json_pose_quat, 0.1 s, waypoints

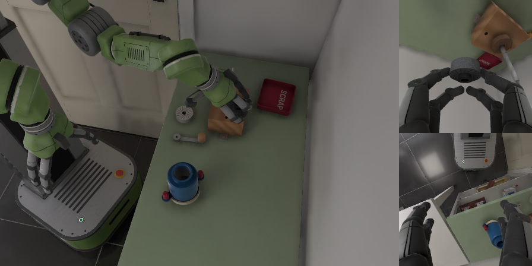R 373 -109 236, 0 0 -100, 0 100 0, 126, tips 18 -74 147, 18 74 147, -18 74 147, -18 -74 147. L 623 263 209, 41 45 -79, -73 68 1, 50, tips 18 32 146, 18 -34 146, -18 -9 141, -18 9 141. Base. Camera 824 -256 918, -29 45 -84, 85 53 0
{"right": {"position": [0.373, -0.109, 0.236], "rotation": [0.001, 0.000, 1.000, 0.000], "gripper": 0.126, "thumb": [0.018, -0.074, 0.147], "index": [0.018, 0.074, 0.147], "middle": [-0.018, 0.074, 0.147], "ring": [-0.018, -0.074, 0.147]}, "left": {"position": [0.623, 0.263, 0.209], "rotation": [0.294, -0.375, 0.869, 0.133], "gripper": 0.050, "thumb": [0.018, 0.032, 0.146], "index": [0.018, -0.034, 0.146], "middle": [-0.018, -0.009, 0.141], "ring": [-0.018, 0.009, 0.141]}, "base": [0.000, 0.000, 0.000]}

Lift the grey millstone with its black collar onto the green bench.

{"right": {"rotation": [0.002, 0.000, 1.000, 0.001]}, "left": {"position": [0.657, 0.216, 0.128], "rotation": [0.311, -0.221, 0.921, 0.077], "gripper": 0.035, "thumb": [0.018, 0.013, 0.142], "index": [0.018, -0.008, 0.140], "ring": [-0.018, 0.008, 0.140]}, "base": [0.001, 0.000, -0.001]}
